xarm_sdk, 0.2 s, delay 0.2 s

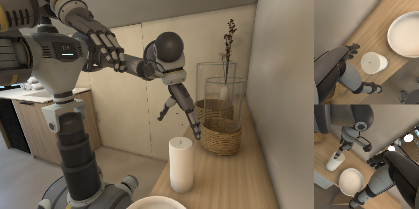R 444 -144 1264, 0 0 -100, 100 0 0, 81, tips 13 -10 103, 18 89 104, 3 90 105, -11 90 102, -24 88 86. L 569 -55 1099, -45 4 -89, -89 7 46, 81, tips 16 -5 105, 22 -118 85, 3 -119 94, -13 -112 91, -29 -99 77. Camera 704 -422 1285, -41 86 -31, 91 42 -6
right.set_servo_cartesian([444.5, -144.0, 1264.1, 179.9, 0.0, 90.1])
right.set_gripper_position(850)
right.move_thumb(12.5, -10.4, 103.3)
right.move_index(17.8, 89.0, 104.3)
right.move_middle(3.3, 89.6, 105.3)
right.move_ring(-10.6, 89.9, 102.2)
right.move_little(-23.7, 87.8, 85.8)
left.set_servo_cartesian([568.6, -55.4, 1098.5, 152.9, 0.4, -94.4])
left.set_gripper_position(850)
left.move_thumb(16.3, -5.0, 104.6)
left.move_index(22.0, -118.0, 84.6)
left.move_middle(3.2, -119.3, 94.0)
left.move_ring(-12.9, -112.2, 91.1)
left.move_little(-29.4, -99.0, 77.1)

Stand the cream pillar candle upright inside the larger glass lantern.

right.set_servo_cartesian([444.7, -144.2, 1264.1, 179.9, 0.0, 90.1])
left.set_servo_cartesian([569.1, -56.3, 1066.7, 152.9, 0.4, -94.4])
left.move_thumb(21.3, -4.0, 104.6)
left.move_middle(3.2, -119.5, 93.9)
left.move_ring(-13.0, -111.7, 91.6)
left.move_little(-29.5, -98.9, 77.1)
